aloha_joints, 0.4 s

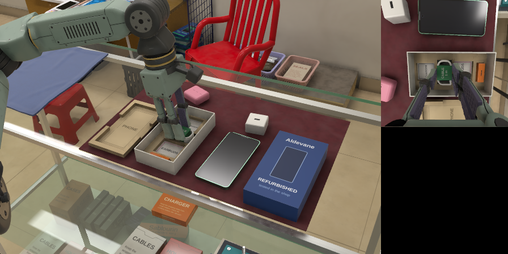R joints -45 101 71 116 68 92 15, 618 -150 946, -1 -19 -98, -100 2 1, 33. Torso joints 601. Camera 29 -542 1498, 67 41 -62, 48 -87 -6
[-0.785, 1.767, 1.232, 2.024, 1.179, 1.602, 0.270, 0.28, 0.601]

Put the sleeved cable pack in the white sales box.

[-0.795, 1.761, 1.230, 2.038, 1.188, 1.591, 0.269, 0.20, 0.601]
